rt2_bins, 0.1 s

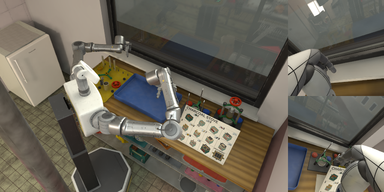R 537 -189 1251, -1 1 -100, 100 0 -1, 104, tips 9 -10 133, 25 112 135, 6 113 135, -11 113 131. L 636 533 1077, 11 -9 -99, -65 -76 -1, 47, tips 11 -7 134, 16 -94 135, 6 -47 80, -11 -44 71. Base. Camera -124 -1059 2407, 34 59 -74, 86 -51 -1

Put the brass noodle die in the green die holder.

0 127 131 129 128 128 128 0 128 128 128 128 128 128 128 128 128 128 128 128 127 131 127 128 128 128 138 128 128 128 128 128 128 128 128 128 128 128 128 123 142 137
